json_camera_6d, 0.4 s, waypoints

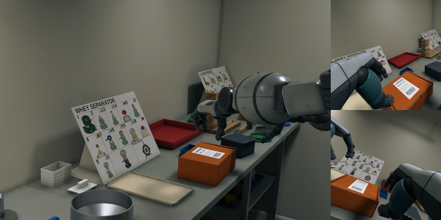R 365 89 1762, -61 73 30, -66 -68 31, 55, tips 21 21 153, 30 95 154, 6 96 155. L 163 73 1591, 4 75 66, 66 47 -59, 55, tips 21 -20 153, 30 -96 155, 6 -96 155. Base. Camera 645, 5 -97 -23
{"right": {"position": [0.365, 0.089, 1.762], "rotation": [-0.430, 0.014, -0.903, -0.664, -0.682, 0.305], "gripper": 0.055, "thumb": [0.021, 0.021, 0.153], "index": [0.030, 0.095, 0.154], "middle": [0.006, 0.096, 0.155]}, "left": {"position": [0.163, 0.073, 1.591], "rotation": [0.752, -0.455, 0.478, 0.658, 0.473, -0.585], "gripper": 0.055, "thumb": [0.021, -0.020, 0.153], "index": [0.030, -0.096, 0.155], "middle": [0.006, -0.096, 0.155]}, "base": [0.000, 0.000, 0.000]}

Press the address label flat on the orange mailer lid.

{"right": {"position": [0.364, 0.090, 1.762], "rotation": [-0.432, 0.017, -0.902, -0.662, -0.685, 0.305], "gripper": 0.055, "thumb": [0.022, 0.020, 0.153], "index": [0.030, 0.096, 0.154], "middle": [0.006, 0.096, 0.155]}, "left": {"position": [0.159, 0.072, 1.586], "rotation": [0.747, -0.457, 0.484, 0.664, 0.472, -0.579], "gripper": 0.055, "thumb": [0.021, -0.020, 0.153], "index": [0.030, -0.096, 0.155], "middle": [0.006, -0.096, 0.155]}, "base": [0.000, 0.000, 0.000]}
